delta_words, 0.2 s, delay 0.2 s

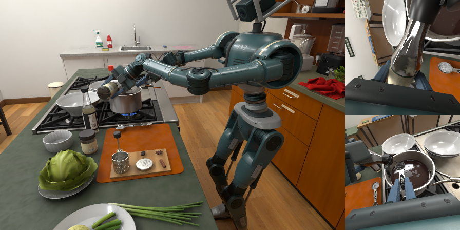R -181 340 1070, -81 58 -7, -9 0 100, 13. L -297 326 929, -79 60 -9, 60 77 -22, 57. Base. Camera 513, 0 44 90, 100 1 0

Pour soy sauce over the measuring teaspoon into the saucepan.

R right 0 close 5 L right 1 down 10 away 1 tipaway 5 tipright 1 close 12 B500500500
